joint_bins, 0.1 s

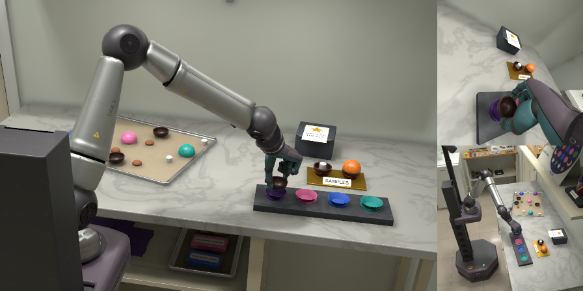R joints 20 36 -45 97 69 36 -67, 431 -419 68, 0 0 -100, 80 -59 0, 30, tips 15 16 124, 15 77 125, 6 45 63, -10 43 56, -22 42 51. Torso joints 614. Base. Camera -783 -416 763, 89 12 -45, 15 -99 4

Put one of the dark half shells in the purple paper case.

129 129 130 129 130 127 126 39 128 128 128 128 128 128 128 128 128 128 128 128 128 128 128 128 128 128 128
